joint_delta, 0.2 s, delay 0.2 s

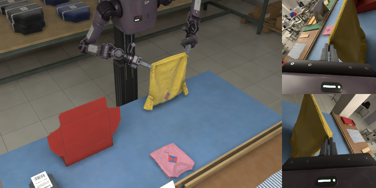R joints -24 23 17 133 -64 -10 -4, 407 -123 360, 57 73 -39, 76 -28 58, 3. L joints -6 101 -43 134 17 8 22, 401 175 361, 58 -71 -39, -76 -31 -58, 4. Torso joints 931. Base. Camera 1726 -1052 1350, -67 44 -60, 55 83 -1

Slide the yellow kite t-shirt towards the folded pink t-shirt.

R560499441439521425464497 L517385565449355438466499 B500500500
